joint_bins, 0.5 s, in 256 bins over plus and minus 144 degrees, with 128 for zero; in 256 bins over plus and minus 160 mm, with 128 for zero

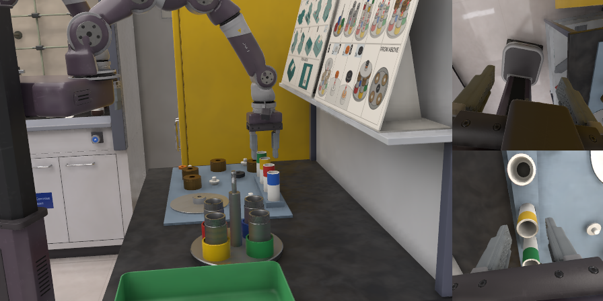R joints 60 54 27 70 0 30 -86, 289 -583 109, 0 1 -100, -44 90 1, 52. L joints -27 36 13 102 0 29 27, 414 4 231, 0 0 -100, 0 -100 0, 94. Torso joints 892. Base. Camera -1024 -873 442, 93 29 -23, 29 -96 -4

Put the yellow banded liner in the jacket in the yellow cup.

128 129 128 127 128 128 128 31 128 128 128 128 128 128 128 255 128 128 128 128
